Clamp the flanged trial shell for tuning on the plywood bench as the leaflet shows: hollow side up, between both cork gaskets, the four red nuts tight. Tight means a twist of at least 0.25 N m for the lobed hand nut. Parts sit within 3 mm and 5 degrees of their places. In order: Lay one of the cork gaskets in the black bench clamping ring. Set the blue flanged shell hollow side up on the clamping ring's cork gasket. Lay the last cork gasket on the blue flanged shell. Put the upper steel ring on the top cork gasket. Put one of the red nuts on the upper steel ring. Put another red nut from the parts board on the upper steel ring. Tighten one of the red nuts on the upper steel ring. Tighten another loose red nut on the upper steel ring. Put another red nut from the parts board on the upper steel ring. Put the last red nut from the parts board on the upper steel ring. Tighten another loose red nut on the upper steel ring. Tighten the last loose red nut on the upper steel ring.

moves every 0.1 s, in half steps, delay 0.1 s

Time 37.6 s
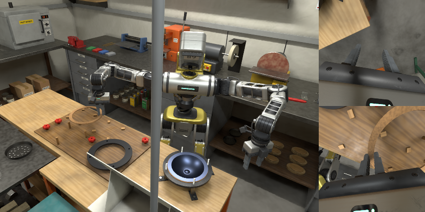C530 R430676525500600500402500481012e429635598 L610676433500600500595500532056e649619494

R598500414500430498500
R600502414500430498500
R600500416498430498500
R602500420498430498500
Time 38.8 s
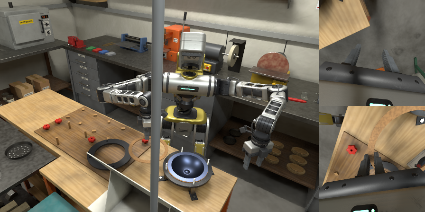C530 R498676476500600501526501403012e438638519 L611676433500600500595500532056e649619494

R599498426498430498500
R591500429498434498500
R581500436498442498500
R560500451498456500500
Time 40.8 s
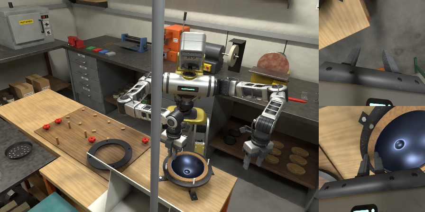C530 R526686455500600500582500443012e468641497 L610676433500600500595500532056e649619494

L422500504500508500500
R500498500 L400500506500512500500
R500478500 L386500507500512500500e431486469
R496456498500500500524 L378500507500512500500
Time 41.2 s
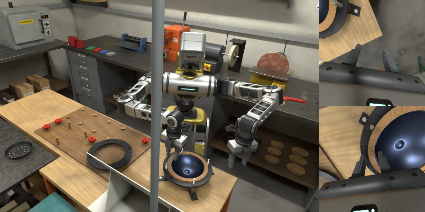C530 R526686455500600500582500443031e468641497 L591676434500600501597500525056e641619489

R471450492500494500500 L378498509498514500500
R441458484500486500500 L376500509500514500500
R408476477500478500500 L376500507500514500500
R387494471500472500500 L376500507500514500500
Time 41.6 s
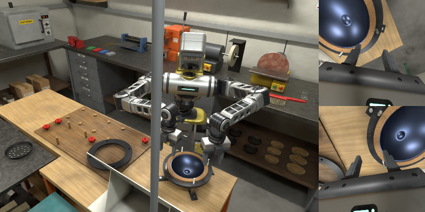C530 R517676452500600500586500450055e465636499 L564676436500600500599500515056e622617483

R377500467500470500500 L378500507500514502500
R379500467500470500500 L378500509498514502500
R387500471500472502500 L388500509498512500500
R400500476500476502500 L402500507500510500500
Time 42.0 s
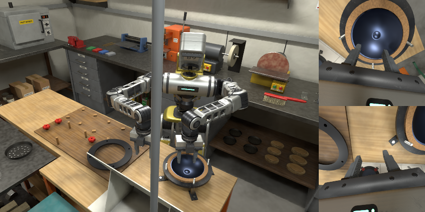C530 R491676445501600500595499470055e454636505 L537676438500600500600500505056e598620481

R424500482498482500500 L428500504500508500500
R453500488498488500500 L454500502498506500500
R479500494 L478500500
hold
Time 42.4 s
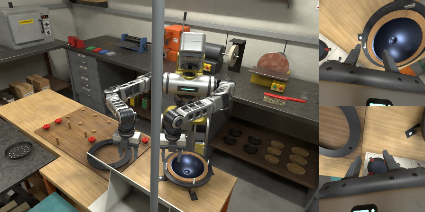C530 R476676442501600500598499482055e450636508 L523676439501600500600499499056e579624485

R500500498
hold
hold
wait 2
R502500500 L500498498
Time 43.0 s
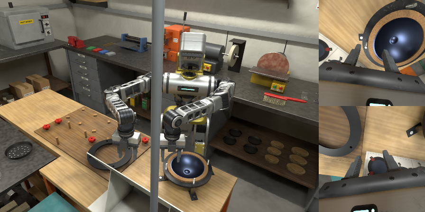C530 R476676442500600500598500482055e450635508 L523676439500600500600500499056e578624485

hold
L500500500
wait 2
B500500496
B499500484
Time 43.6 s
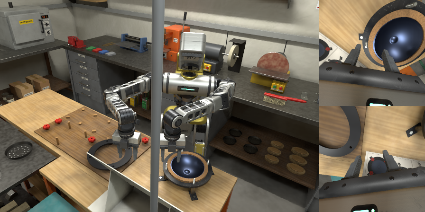C530 R476676442500600500598500482055e451635508 L523676439500600500600500499056e578624485

B498500467
R496500502 L496500502 B498500452
B498500441
B497500435
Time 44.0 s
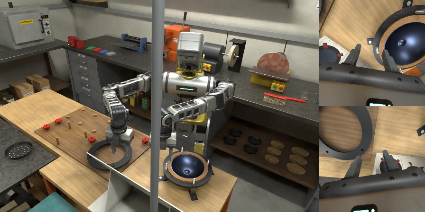C530 R465676450500600500596500473055e445635518 L511676443500600500600500490056e570624484

R500500502 B497500435
B497500439
L500500500 B498500449
R500500498 B498501462
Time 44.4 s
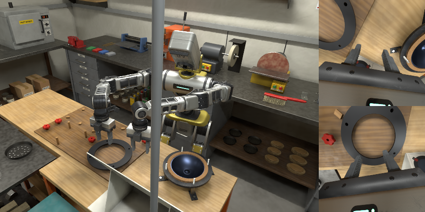C530 R443676471500600499589500455055e437636542 L487676455500600500596500471056e553624483

B499501479
L502500498 B502500490
R504500496 L504500496 B509499488
B515499480
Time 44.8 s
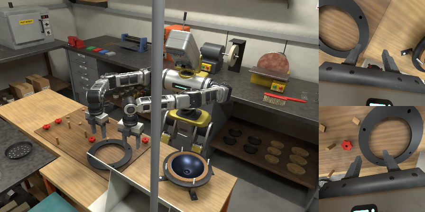C530 R435676480500600499585500448055e435636551 L478676461500600500593500463056e546624484

B514500481
hold
hold
hold
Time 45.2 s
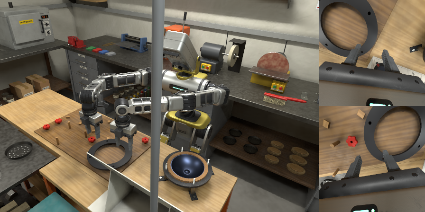C530 R428676481500600500583500444055e432635552 L470676459500600500591500459056e539624480

hold
hold
hold
R496520500500490500500 L500520504
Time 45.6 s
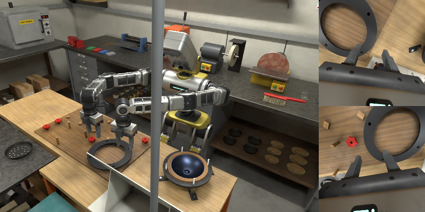C530 R429676481500600500583500444055e432635552 L471676460500600500591500459056e540624480

R492538499500480500500 L498538506500502500500
R492542497500478500500 L496542504
R494534498500482500500 L496534504
R496520500500490500500 L498520504
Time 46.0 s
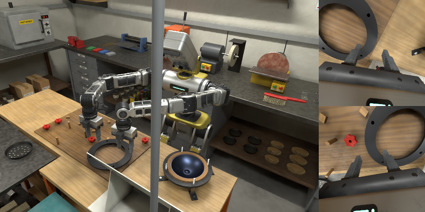C530 R428682481500600500589500454055e432638552 L470682460500600500591500459056e540627479

hold
L500500500
hold
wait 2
R502518500 L500518500
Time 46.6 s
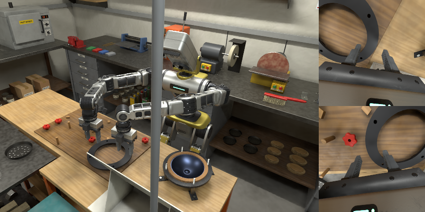C530 R427685481500600500591500458055e432639552 L470685461500600500591500459056e540628479

R502536500 L500538500
R500548500 L502548500
R500550500 L502548500
R500540500 L500540500
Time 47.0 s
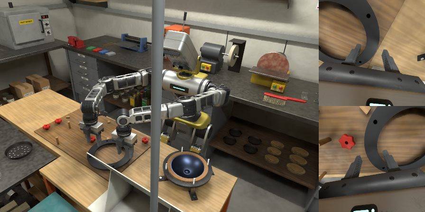C530 R427691480500600500591500458055e431642553 L470691461500600500591500459056e540631478

R500526500 L500528500
R500512500 L500512500
R500504500
L500500500
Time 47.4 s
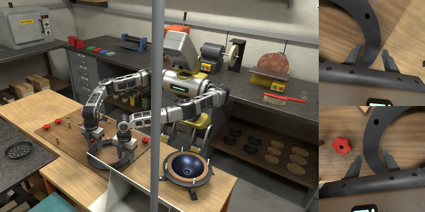C530 R427698481500600500591500458055e431645553 L470698461500600500591500459056e540634478

R500500500500500500460 L500500500500502500460
R500500500500500500460 L500500500500502500460
R500500500500500500460 L500500500500500500460
R498500500500500500490 L502500498500498500490
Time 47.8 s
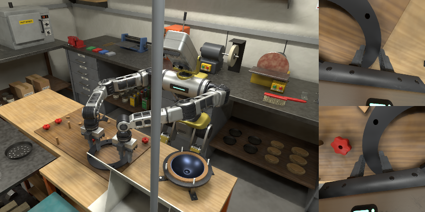C530 R428698480500600500591500458037e432645553 L470698461500600500590500457037e540634478

R498500500500502500490 L502500498500498500490
R498500500500502500490 L502500498500498500490
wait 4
R498480500 L502482498
R498460500 L502460498
R500436500 L504436498
R506424502 L510424497
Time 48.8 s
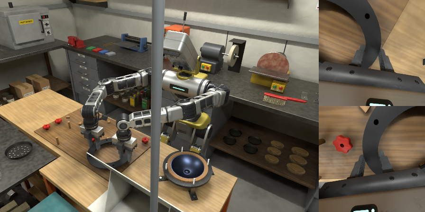C530 R427695480501600500591499459037e431644553 L470695461500600500590500457037e540633477

R514424497500504502500 L517426491500500500500
R524432494500506502500 L525434486500502500500
R539444491498508502500 L539444481500502500500
R555452488498510500500 L552452476500504498500
